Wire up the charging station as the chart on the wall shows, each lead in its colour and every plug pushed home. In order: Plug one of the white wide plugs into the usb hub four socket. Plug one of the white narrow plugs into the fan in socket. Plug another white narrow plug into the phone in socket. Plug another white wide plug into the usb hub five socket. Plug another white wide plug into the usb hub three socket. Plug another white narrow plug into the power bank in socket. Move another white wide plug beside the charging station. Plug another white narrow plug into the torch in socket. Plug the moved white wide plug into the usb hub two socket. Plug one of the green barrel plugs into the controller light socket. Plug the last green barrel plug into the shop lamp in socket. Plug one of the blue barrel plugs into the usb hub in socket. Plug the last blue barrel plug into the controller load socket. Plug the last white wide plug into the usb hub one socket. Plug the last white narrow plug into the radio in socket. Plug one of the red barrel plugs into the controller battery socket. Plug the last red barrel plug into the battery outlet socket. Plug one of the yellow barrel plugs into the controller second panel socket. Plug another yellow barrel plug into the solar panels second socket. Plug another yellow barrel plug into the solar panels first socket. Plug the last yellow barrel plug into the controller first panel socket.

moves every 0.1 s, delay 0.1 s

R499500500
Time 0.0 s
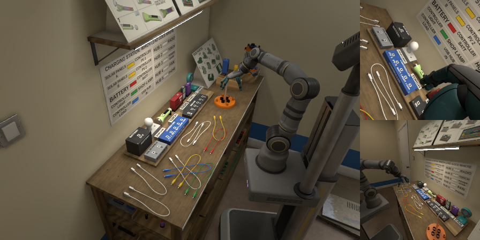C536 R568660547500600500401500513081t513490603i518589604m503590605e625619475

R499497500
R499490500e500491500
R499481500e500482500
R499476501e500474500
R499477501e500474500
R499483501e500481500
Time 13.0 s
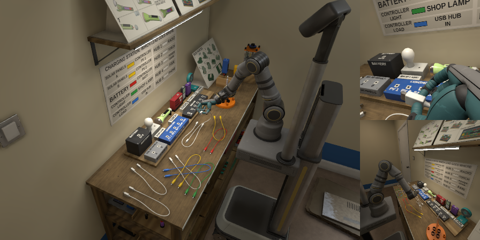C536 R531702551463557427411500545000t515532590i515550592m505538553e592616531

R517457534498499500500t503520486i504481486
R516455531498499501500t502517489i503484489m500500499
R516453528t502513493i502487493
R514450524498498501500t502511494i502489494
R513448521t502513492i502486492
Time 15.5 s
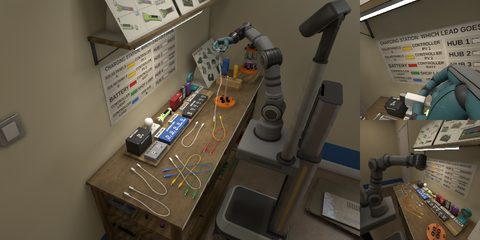C536 R552622581466550420408500539000t513532591i515550593m505538552e607611533

hold
hold
hold
hold
hold
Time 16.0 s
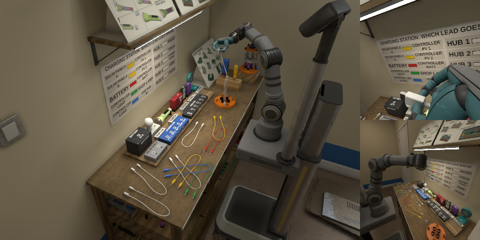C536 R552622581466550420408500539000t514532591i515550593m505538552e607611533

hold
hold
hold
hold
hold
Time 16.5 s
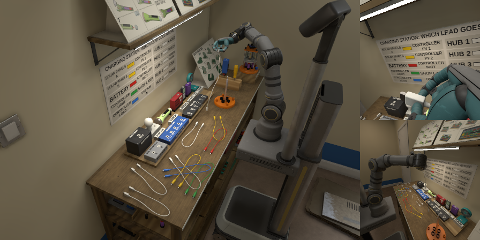C536 R552622581466550420408500539000t514532591i515550593m505538552e607611533

hold
hold
hold
Rt501512493m500500501
B500495500
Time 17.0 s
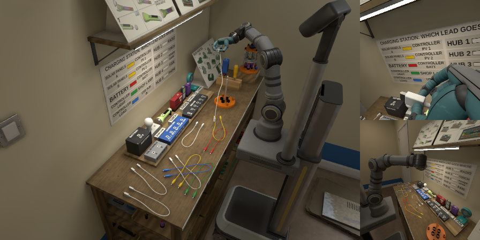C536 R552622581466550420408500539000t514532591i515550593m505538552e607611533

B500483499
B499469498
B499462498
B499467498
B500481499
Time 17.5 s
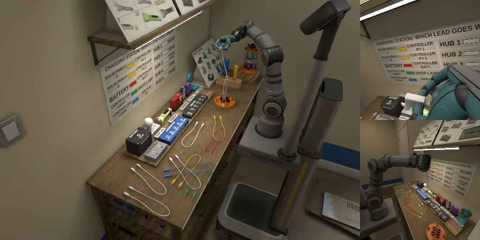C536 R557622591466550420408500540000t513532591i515550593m505538553e612612543

hold
hold
hold
hold
hold
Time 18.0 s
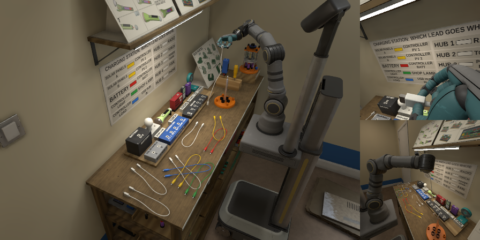C536 R559622594466550420408500540000t513532591i515550593m505538553e614611547

hold
hold
hold
R513500498
R527501494500501501500
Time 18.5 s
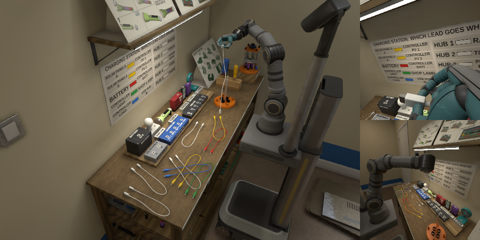C536 R559622595466550420408500540000t513532591i515550593m505538553e614611547

R545501489
R556503486501501502500t503513492i503486492
R560510485501501501500t503516490i503484490
R557520486501501501500t504518488i504482488
R542536491t505520486i505480485
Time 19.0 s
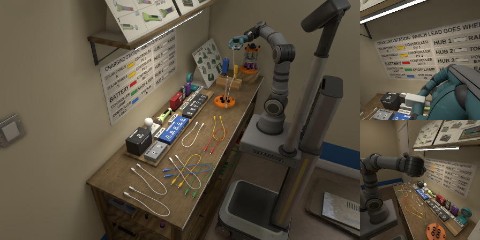C536 R577623590463549421409498541000t513532591i515550593m505538553e625609540

R524550497501500500500t505521484i505478483
R506561504502500500500t505523482i505477481
R494564509505501499500
R487560513510501496500
R482552516515501493500t506523482
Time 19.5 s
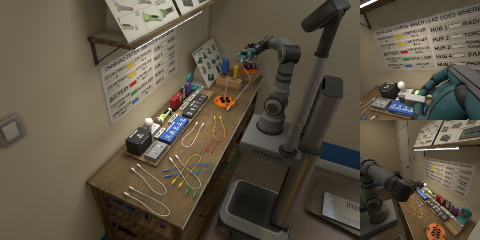C536 R587644589462550423409496542000t512533590i515550593m505538553e628609539

R479541517519501491500
R479532518521501490500
R479525518522501490500
R479523518522501490500
R479522518522502491500
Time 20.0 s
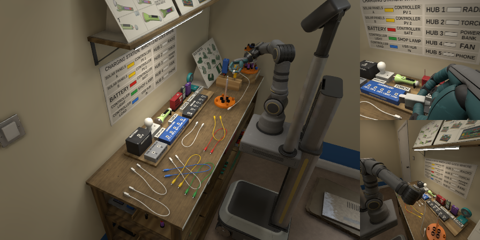C536 R579662596468572438409496542000t512533590i516550593m505538553e624609541

R479522518522502491500
R480522518522502491500
R480522517522502490500
R479522517521502490500
R479521517521502490500
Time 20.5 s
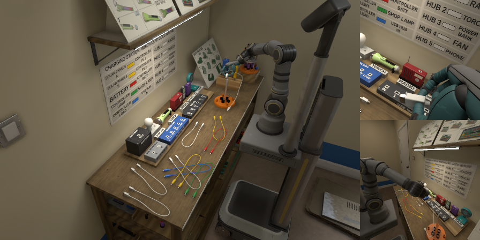C536 R571672605479591465410496543000t513533590i516550593m505538553e624609540

R479521517522501490500
R479520517522501490500
R479518517522502490500
R479517517522502491500
R480516517522502491500
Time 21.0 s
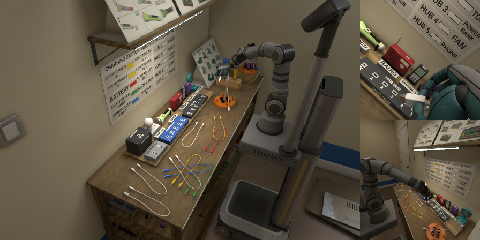C536 R563681613493600495410496543000t513533590i516550593m505538553e622609540

R480516517522501490500
R479515517521501490500
R479516517521502490500
R479516517521502491500
R479516517522502491500
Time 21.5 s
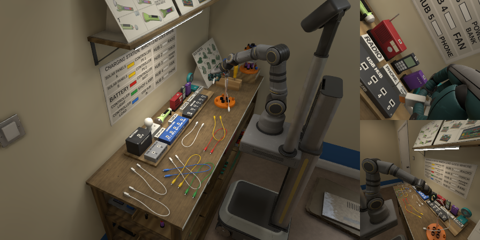C536 R555688621507597525410496544000t513533590i516550593m505538553e615610541

R479516517522501491500
R478516517522501490500
R478517518522501490500
R478521518522501490500
R477532517519501492500
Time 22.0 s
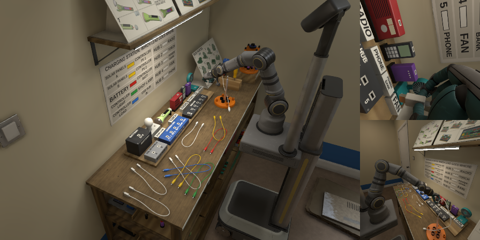C536 R547695629521583552410495544000t512533590i516550593m505538553e597616538

R478544516515501494500
R482550513509501496500e454545502
R487548510e467538508
R492539506e479527510
R494528504e487519508
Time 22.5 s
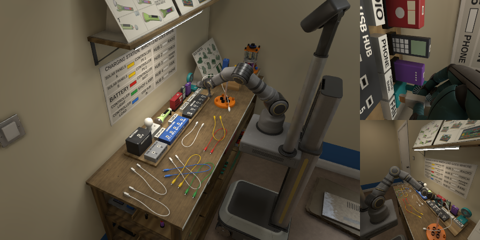C536 R538710635528568567410494544000t512533590i516550593m505538553e575633535

R497516502t506522484i505478483
Rt505518488i503481487m500500499
R500502500t505514491i503485490m500501498
Rt504512493i502487492m500501499
hold
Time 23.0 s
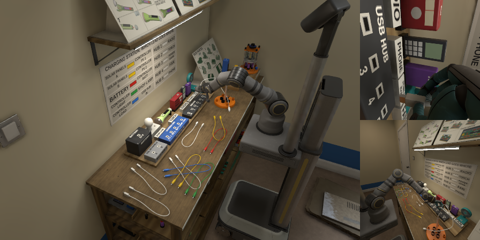C536 R537718636529568567410494544000t512533591i516550593m505538552e572638537

Rm500499501
hold
hold
hold
hold
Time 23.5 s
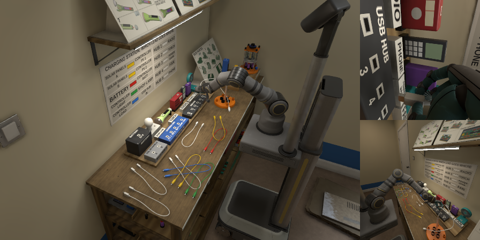C536 R537718636529568567410494544000t514533591i519549593m505538552e572638537

hold
hold
hold
hold
hold
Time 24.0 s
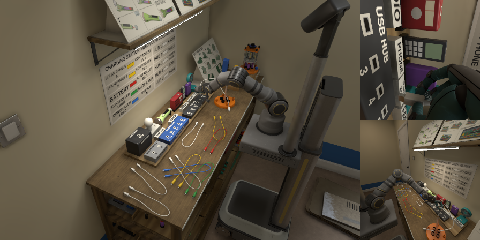C536 R537718636529568567410494544000t514533591i519549592m505538552e572638537

hold
R501505499503502502500
R501509497505503503500
R501513496507505504500
R501514496507505504500
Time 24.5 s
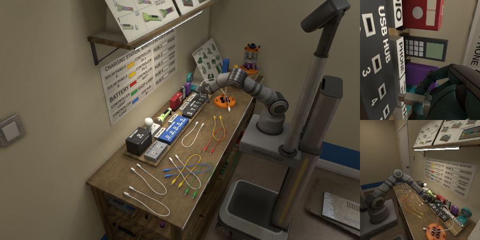C536 R537719636529567568411492545000t514533591i519549592m505538552e570640535

R501512498
R501510500
R500506501
hold
hold
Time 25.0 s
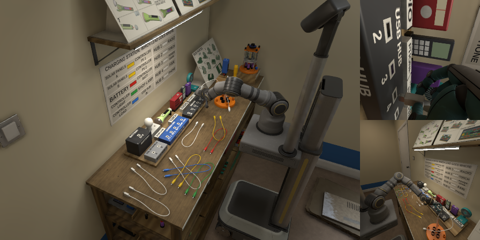C536 R537724635529564571414486548000t514533591i519549592m505538552e566648531

hold
R500500501500500501500
R501501501501502501500
R501502502502506501500
R499503503503508501500
R498502503
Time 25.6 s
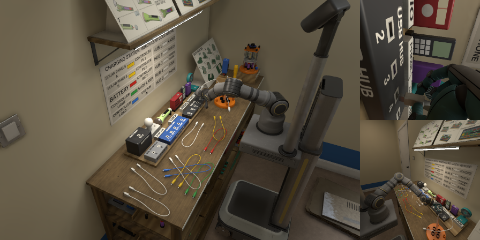C536 R538725635530564571415485550000t514532591i519549592m505538552e565650530

R498502503
R500502504
hold
R500502502
R500503500
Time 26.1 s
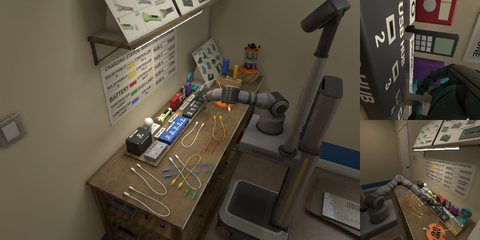C536 R537725636534562571418483554000t514532591i519549593m505538552e563657527

R500504499
Rt503513492i499487492
Rt503515491i499485490
Rt504518489i501482488
Rt505518489i504482488
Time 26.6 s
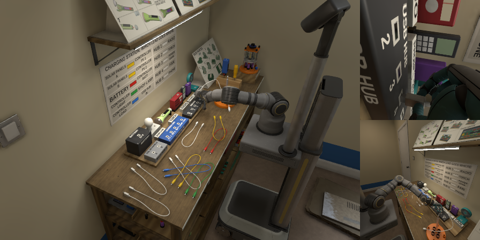C536 R537726636534562571418483554000t512532591i515550593m505538552e563658526

Ri504482487
Rt505520486i504480485
Rt506522484i505478483
Rt506523483i505478482
Rt506524482i505477480
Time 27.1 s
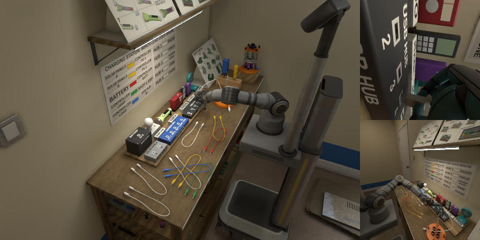C536 R537726636534562571418483554000t512532591i515550593m505538552e563658526

Ri505477481
hold
R501502500
R500504500
R500505500
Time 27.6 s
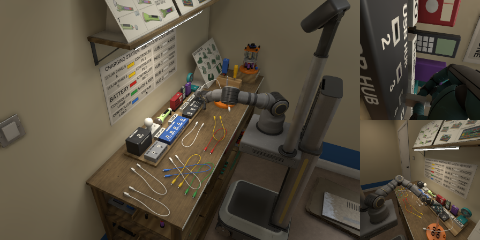C536 R537726636534562571418483554000t512533591i515550593m505538552e563658526

R500506500
R500507500
R500507500499500500500
R501507500
Rt507522483i505476480
